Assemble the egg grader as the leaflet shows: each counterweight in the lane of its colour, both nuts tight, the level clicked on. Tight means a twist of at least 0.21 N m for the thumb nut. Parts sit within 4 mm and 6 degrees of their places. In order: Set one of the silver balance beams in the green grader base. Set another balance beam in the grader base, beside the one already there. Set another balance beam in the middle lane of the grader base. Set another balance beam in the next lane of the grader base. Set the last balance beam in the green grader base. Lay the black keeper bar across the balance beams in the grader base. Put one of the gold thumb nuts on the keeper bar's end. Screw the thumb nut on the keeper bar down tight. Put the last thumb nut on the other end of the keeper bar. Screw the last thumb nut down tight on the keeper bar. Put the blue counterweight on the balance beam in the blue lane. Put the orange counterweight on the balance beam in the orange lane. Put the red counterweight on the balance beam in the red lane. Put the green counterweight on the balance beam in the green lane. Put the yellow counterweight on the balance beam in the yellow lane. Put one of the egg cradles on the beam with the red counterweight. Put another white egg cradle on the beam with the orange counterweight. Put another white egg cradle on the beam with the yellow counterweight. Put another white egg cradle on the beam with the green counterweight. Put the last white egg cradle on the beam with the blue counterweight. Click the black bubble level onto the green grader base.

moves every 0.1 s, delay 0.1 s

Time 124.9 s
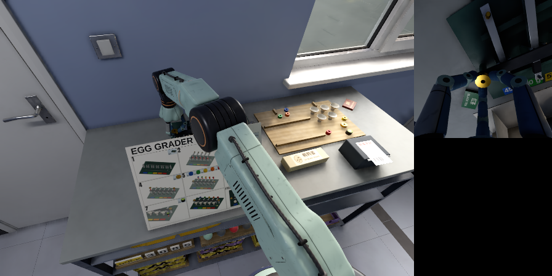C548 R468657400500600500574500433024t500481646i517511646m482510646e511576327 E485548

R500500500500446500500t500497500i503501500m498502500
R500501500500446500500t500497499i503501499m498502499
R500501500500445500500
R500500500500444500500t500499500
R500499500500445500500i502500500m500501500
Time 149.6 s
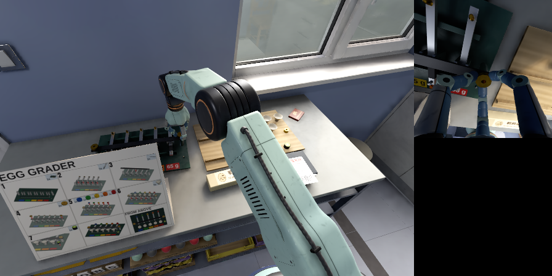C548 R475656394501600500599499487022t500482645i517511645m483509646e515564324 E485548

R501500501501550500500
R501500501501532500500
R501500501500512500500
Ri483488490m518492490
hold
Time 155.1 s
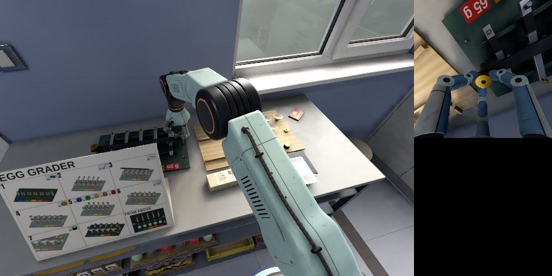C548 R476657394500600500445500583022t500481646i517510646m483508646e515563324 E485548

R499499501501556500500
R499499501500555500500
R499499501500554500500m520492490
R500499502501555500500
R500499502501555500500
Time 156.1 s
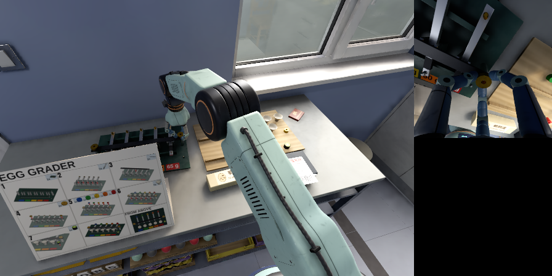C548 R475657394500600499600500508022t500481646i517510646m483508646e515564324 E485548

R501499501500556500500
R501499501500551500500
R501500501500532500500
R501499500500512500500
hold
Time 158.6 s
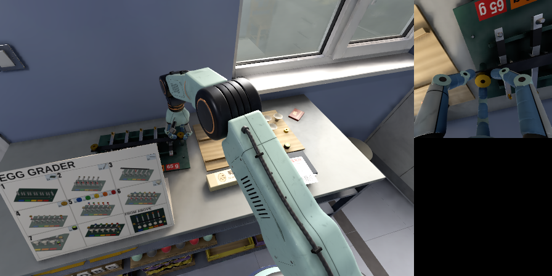C548 R476657394500600501413500550034t500475647i522512646m478513647e515563323 E485548

R500500500500445500500
R500500500500445500500
R500500500500444500500
R500500500500445500500
R500500500500445500500
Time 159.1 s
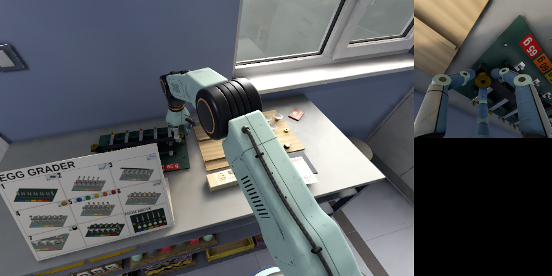C548 R476657394499600500413500451034t500475647i522512646m478513647e516563324 E485548

R500500500500446500500
R500500500500445500500t500505500i496498500m505497500
R500500500500445500500
R500500500500449500500t500505500m505497500
R500500500500468500500t500505500i496498500m501500499
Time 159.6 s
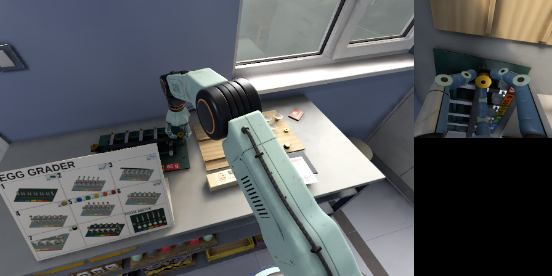C548 R476657394499600500497500400028t500479647i520511646m481511647e516563324 E485548

R500500500500488500500t500503499i497498499m505498498
Rt500508496i490493495m512494494
R500500500t500511494i486490492m516491492
R500499500500504500500
R500499500500523500500
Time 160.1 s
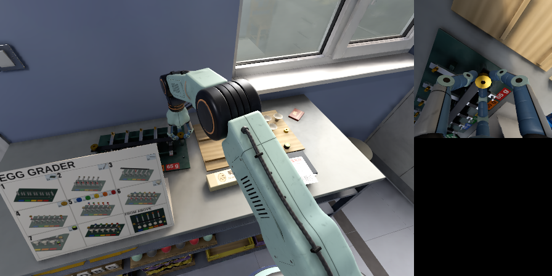C548 R476657394500600499526500403024t500481646i518511646m483510646e515564324 E485548

R500499500500543500500i487492493
R500499500500553500500t500511495i485492493
R500499501500555500500t500513494i483491491m516489491
R500499500500556499500t500515493i481490490m517488490
R500499500500556499500i480490489m518487489
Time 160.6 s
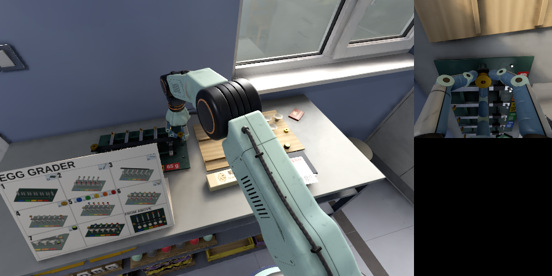C548 R476657394499600500453499412023t500481646i518510646m484510646e516563324 E485548

R500499500500555500500
R500499500501554500500
R500499500501555500500
R500499500500556500500
R500499500500555500500
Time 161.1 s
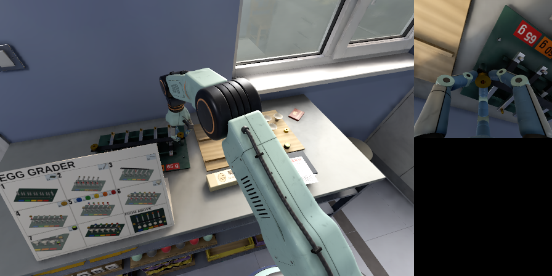C548 R476657394500600501400500496023t500481646i518510646m484510646e515563323 E485548

R500499500500555500500
R500499500500555500500t500516492m517487489
R500499500500555500500
R500499500500555500500
R500499500500555500500
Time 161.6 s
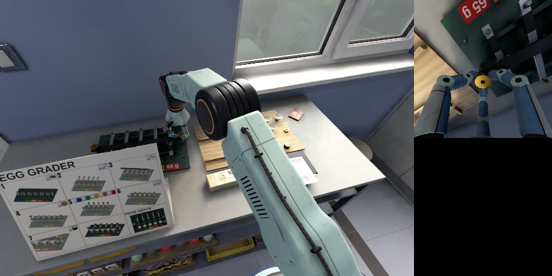C548 R476657394500600500445500584023t500481646i518510646m484510646e515563324 E485548

R500499500501555500500
R500499500501555500500
R500499500500556500500
R500499501500555500500
R500499501500556500500i481489489m517486489
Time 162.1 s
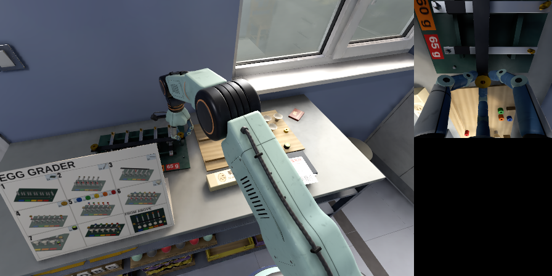C548 R476657394501600500543500590023t500481646i517510646m484509646e515564324 E485548

R500499500501556500500
R500499500501555500500
R500499500500555500500
R500500500500556500500
R500500500500555500500
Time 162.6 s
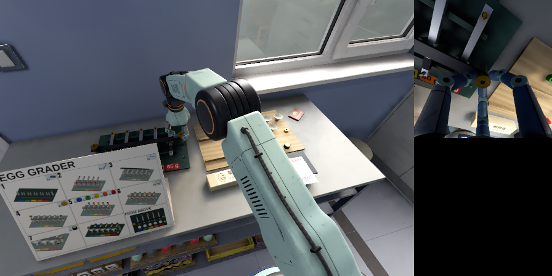C548 R476657394500600499600500508023t500481646i517510646m483509646e515564324 E485548

R500499500500554500500
R500499501500552499500
R499499501500533499500
hold
R500499500
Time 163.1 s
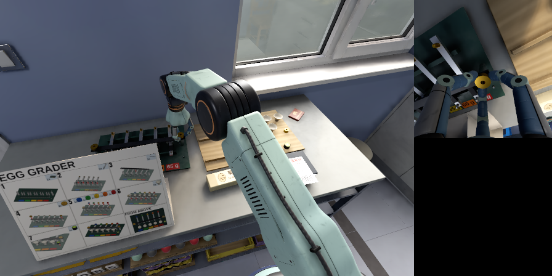C548 R476657394500600499568499427023t500481646i517510646m483509646e515564324 E485548

hold
hold
R500499500500477500500t500512495i487491493m514490493
R500499500500454500500t500504498i495497498m505497498
R499499500500445500500t500499500i501500500m500501500
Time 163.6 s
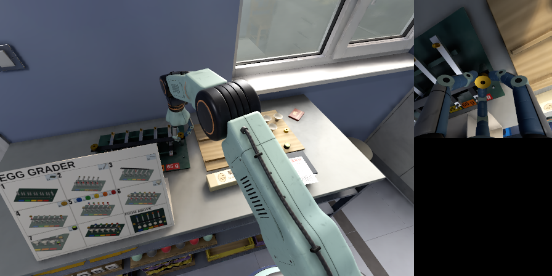C548 R476657394500600499577499436023t500481646i517511646m482508646e515564324 E485548

R499499500500445500500t500497500i503501500m498502500
R500500500500445500500t500496500i504501500m497502500
R501500500500445500500
R501500500499445500500m499502499
R500500500499445500500
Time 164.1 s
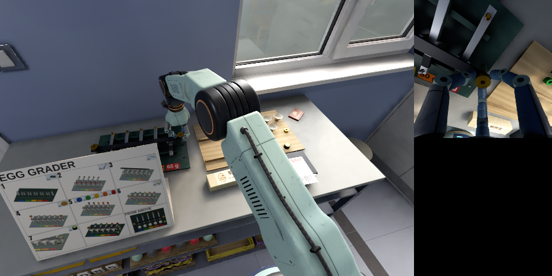C548 R476657394501600500594499533031t500476646i520512646m479510647e515564324 E485548

R500500500500445501500t500499500m499502500
R500500500500445501500i501500500
R500500500500445500500t500499500
R500500500500445500500
R500500500500445500500
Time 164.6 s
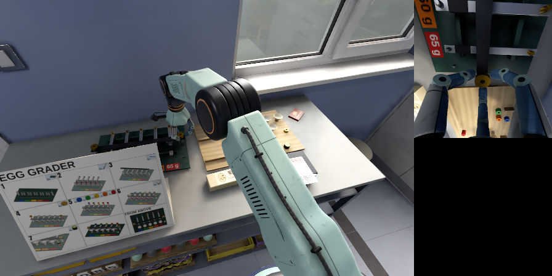C548 R476657394500600501520499598034t500475646i522512646m478513647e515563324 E485548

R500500500500445500500
R500500500499444499500
R500500500500445499500
R500500500500445500500
R500499500500445500500i501501500
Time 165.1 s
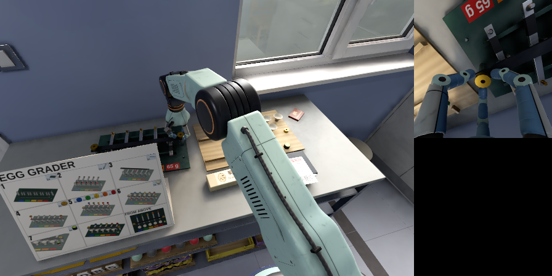C548 R476657394500600501426500567035t500475646i522512646m478513647e515563323 E485548

R500500500499445500500
R500500500499445500500
R500500500500444500500
R500499500500445500500
R500500500500446500500
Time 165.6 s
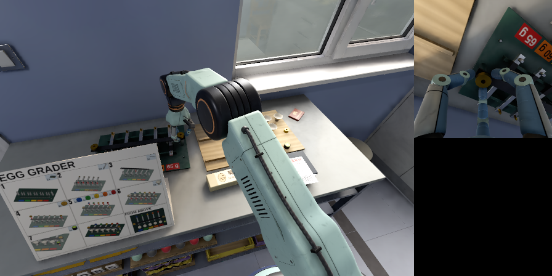C548 R476657394500600500405500470035t500475646i523513646m478513647e516563324 E485548

R500500500500446500500
R500500500500444500500
R500499500500444500500t500504500i496498500m505498500
R500500500500445500500
R500500500500449500500t500504500m505497500
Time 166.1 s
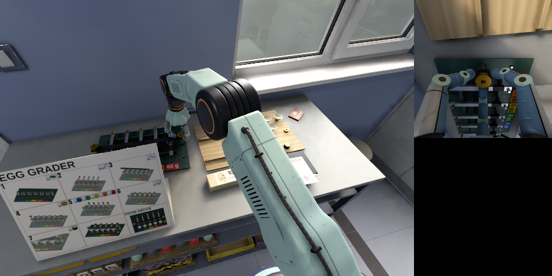C548 R476657394500600500477500403034t500475646i522513646m478512647e515563324 E485548

R500500500500468500500t500504500i496498500m505497500
R500500500500488500500t500504500i496498500m501500499
Rt500502500i501500500
Rt500505498i493495497m510496496
R500500500500505500500t500510495i487492493m517492492
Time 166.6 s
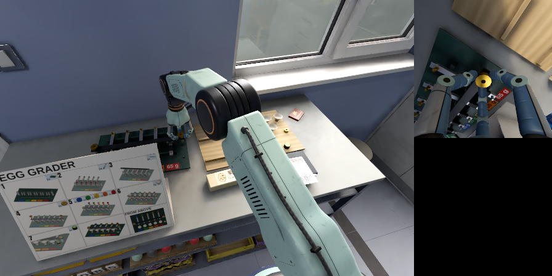C548 R475657394500600500526500404026t500480647i518512647m480510647e515564324 E485548

R500500500500524500500t500511495i486491493m518491492
R501500500500543500500t500510495m516491492
R501500500500552500500t500511495i485492492
R501500500500555500500t500512494i482492491m517490491
R501500499500556500500t500514493i480491489m519489489
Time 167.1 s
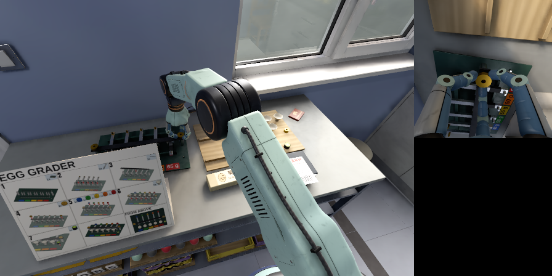C548 R475657394500600500473500404023t500481646i518510646m483509646e516563324 E485548

R501499499500555500500i480490489m520488489
R500499499500555500500
R500500499500554500500t500514493
R500500499500554500500
R500499499500555500500
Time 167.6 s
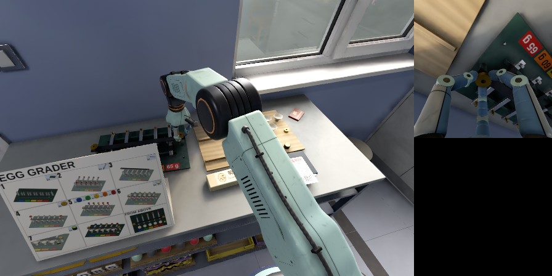C548 R476657394499600500403499475022t500481646i518510646m483508646e516563323 E485548

R500499499500555500500
R500500499500556500500
R499500499500555500500
R499499500500555500500
R499500500500555500500
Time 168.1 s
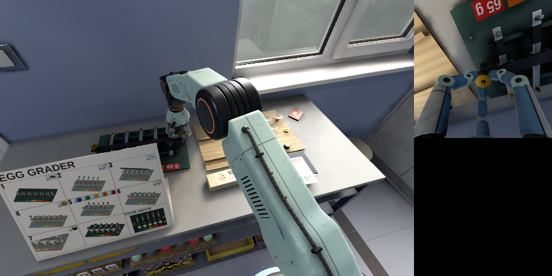C548 R476657394500600501429500571022t500481646i517510646m483508646e515563323 E485548

R499500500500555500500
R499499500500555500500
R499500500500555500500
R499500500501555500500
R499499501501555500500
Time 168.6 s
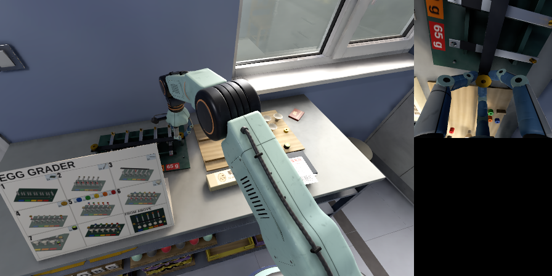C548 R476657394501600500524500597022t500481646i518510646m483508646e515563324 E485548

R500499501500555500500
R500500501500555500500
R500500501501555500500
R500500501501556500500i480491489m520490489
R500500501500556500500
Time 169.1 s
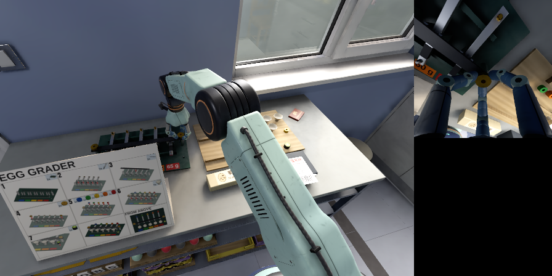C548 R476657394501600500596499529022t500481646i518510646m483508646e515564324 E485548

R500500501500556500500
R501500501501555500500
R501500501501551500500
R501500501500533500500
hold
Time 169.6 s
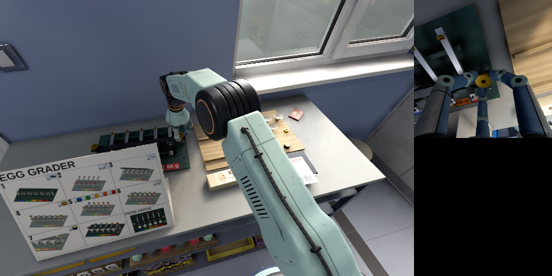C548 R475657394500600500575500433022t500481646i517510646m483509646e515564324 E485548

hold
hold
R501499500500477500500t500507497i489495495m511495495
R501499500500454500500t500501500i499500500m501500500
R501500500500445500500t500498500i502501500m499502500
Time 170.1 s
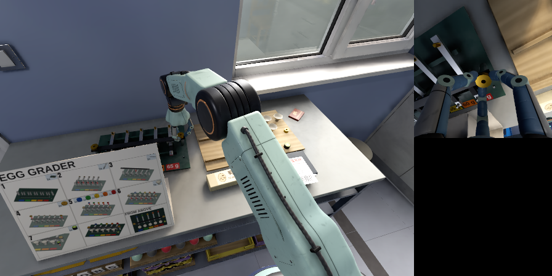C548 R475657394500600499576500435023t500481646i517511646m482508647e515564324 E485548

R501500500500444500500t500496500i504501500m498502500
R500500500500445500500m498502499
R500500500500445500500i503501500
R500500500500445500500i501500500
R500500500500445500500t500499500m498502500
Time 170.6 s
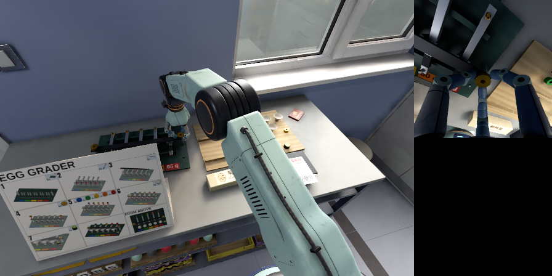C548 R476657394500600500594500533031t500477646i521512646m479511646e515564324 E485548

R500500500500445500500
R500499500500445500500t500498500i501500500
R500499500499445500500
R500500500499445500500
R500501500500444500500i500501500
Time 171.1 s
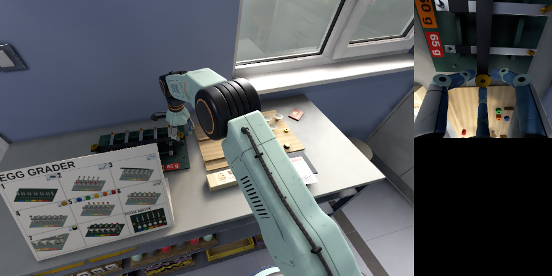C548 R476657394501600500521500598034t500475646i522512646m478512646e515563324 E485548

R500500500500445500500
R500500500500445500500
R500500500499445500500
R500500500499444500500
R500500500500445500500
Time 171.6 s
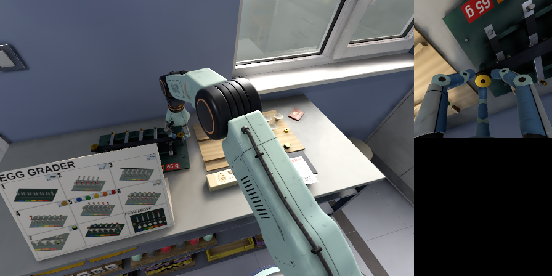C548 R476657394500600500426500567035t500475646i522513646m477512646e515563323 E485548

R500500500500445500500
R500500500500444500500
R500500500500445500500
R500499500500445500500
R500500500500445500500
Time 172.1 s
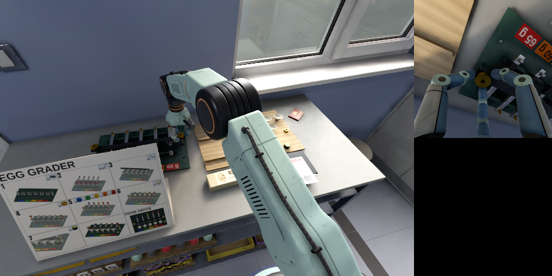C548 R476657394500600500405500470035t500475646i522513646m477512646e516563323 E485548

R500500500500445500500
R500500500500445500500
R500500500500445500500t500504500i497498500m504498500
R500500500500445500500
R500500500500448500500t500504500i497498500m504498500
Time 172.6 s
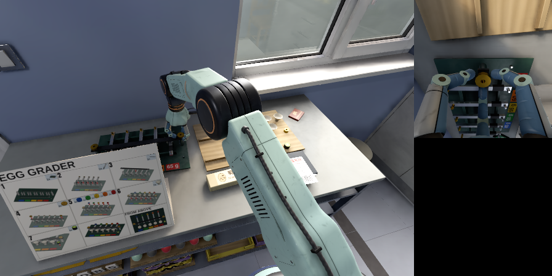C548 R476657394499600500476500403034t500475646i521513646m478512646e516563324 E485548

R500500500500468500500t500504500i496498500m504498500
R500500500500489500500t500499500i497498500m504498500
Rt500499500i496498500m500501500
Rt500504498i496497498m505498497
R500500500500504500500t500512496i488493494m513493493
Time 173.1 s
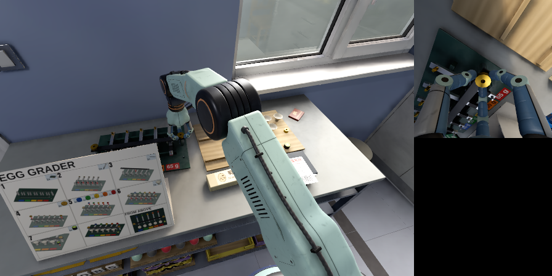C548 R476657394500600500526500403027t500477647i518511647m482510647e515563324 E485548

R500500500500522500500t500514494i485491491m517491491
R500499500500542500500
R500499500500551500500i484492492
R500499500500553500500t500514494i482491490m517489491
R500499500500554500500t500516493i480490488m519488489
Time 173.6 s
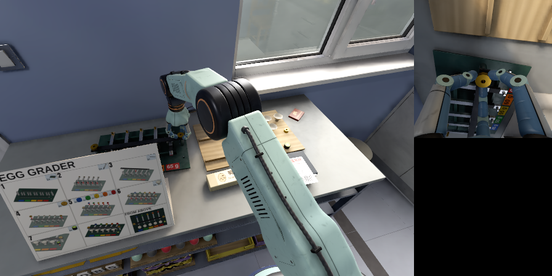C548 R476657394500600500475500403023t500480646i517509646m483510646e516563324 E485548

R500499500500553500500t500517492i478489487m521487487
R500499500500553500500
R500499500500553500500
R500499500500553500500i477490487
R500499500500553500500
